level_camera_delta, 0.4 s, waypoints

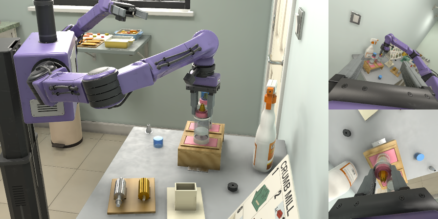R 118 483 1083, 1 100 0, -93 1 38, 40. L -119 259 1518, 58 7 -81, -79 -21 -58, 94. Base. Camera 662, 0 40 91, 100 0 0

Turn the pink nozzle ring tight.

R500501500500558500494 L500500499 B500500500
